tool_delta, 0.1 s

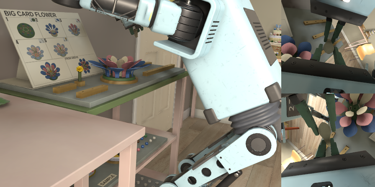R -22 64 1378, 46 87 -16, -88 43 -21, 16. L -15 57 1333, 7 55 84, 88 -43 21, 36. Base. Camera 1085, 1 25 97, 100 -5 0

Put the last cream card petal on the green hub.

R500500500500500500513 L500500500500500500494
